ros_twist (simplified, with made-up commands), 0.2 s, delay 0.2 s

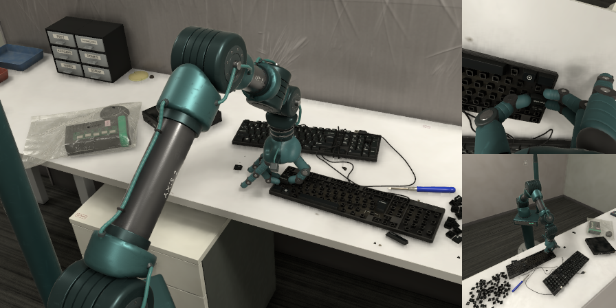R 533 399 19, 0 0 -100, -81 59 0, 21, tips 0 -23 129, 35 97 134, 12 15 130, -12 18 131, -35 95 136. Camera 41 -646 942, 26 77 -58, 93 -37 -8

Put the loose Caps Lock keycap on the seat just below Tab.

twist: {linear: {x: 0.000, y: 0.000, z: 0.000}, angular: {x: 0.00, y: 0.00, z: 0.00}}
gripper: {position: 0.023}
thumb: {thumb_x: 0.000, thumb_y: -0.005, thumb_z: 0.000}
index: {index_x: 0.000, index_y: 0.000, index_z: 0.000}
middle: {middle_x: 0.000, middle_y: 0.007, middle_z: 0.000}
ring: {ring_x: 0.000, ring_y: 0.005, ring_z: 0.000}
little: {little_x: 0.000, little_y: -0.002, little_z: 0.005}
